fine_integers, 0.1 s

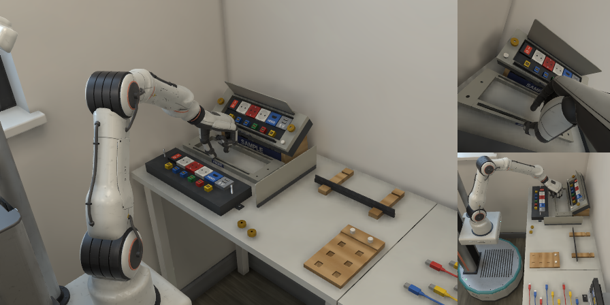R 653 278 52, 6 2 -100, 98 -18 5, 16, tips 22 40 177, 22 93 178, 8 62 106, -14 57 94, -30 56 84. Base. Camera -303 -835 929, 57 64 -52, 71 -70 -8
65262,27763,5225,23988,19931,932,1574,2171,4018,17701,2245,9272,17816,826,6173,10551,-1395,5740,9388,-3017,5591,8433,0,0,0

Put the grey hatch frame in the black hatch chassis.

64555,27868,5009,22198,21623,747,1589,2157,4033,17700,2223,9224,17808,726,6173,10551,-1398,5742,9406,-3057,5603,8370,1,3,-1
